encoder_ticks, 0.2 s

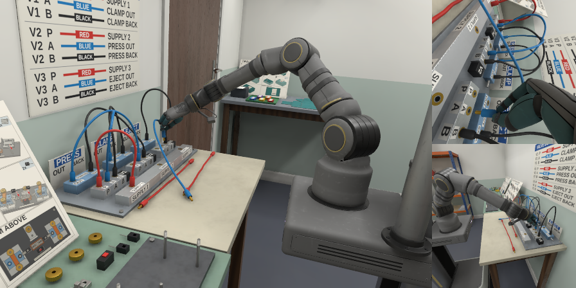R joints 47 43 25 82 56 36 -145, 629 -173 100, 59 -21 -78, 49 86 14, 0, tips 13 30 104, 14 46 106, 5 36 58. Torso joints 483. Base. Camera 173 791 402, 25 -92 -31, -96 -29 7
2577,2542,2332,2981,2683,2453,398,0,13,30,104,14,46,106,5,36,58,483,0,0,2048

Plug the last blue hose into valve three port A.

2577,2547,2333,2980,2684,2451,396,0,13,38,102,15,38,103,5,37,57,483,0,0,2048
